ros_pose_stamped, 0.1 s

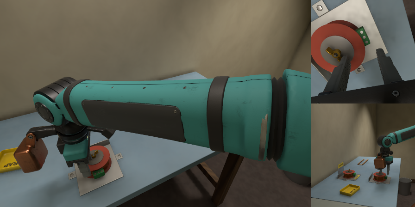R 506 299 70, 0 0 -100, -97 25 0, 44. Camera 146 277 506, 71 -40 -58, -49 -87 0
pose: {position: {x: 0.5057, y: 0.2987, z: 0.0696}, orientation: {x: -0.612, y: 0.791, z: -0.002, w: 0.000}}
gripper: {position: 0.0440}

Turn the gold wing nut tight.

pose: {position: {x: 0.5249, y: 0.3011, z: 0.0698}, orientation: {x: -0.623, y: 0.783, z: -0.002, w: -0.001}}
gripper: {position: 0.0441}
